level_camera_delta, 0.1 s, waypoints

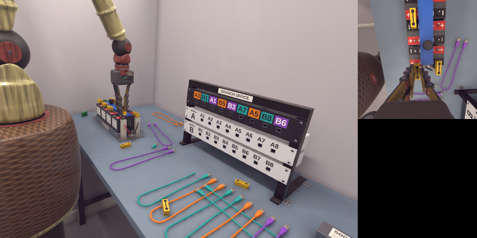R -242 291 916, 1 100 0, 78 -1 62, 15. Base. Camera 440, 3 33 94, 100 -9 0

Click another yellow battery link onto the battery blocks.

R498510499500500500485 B501500500
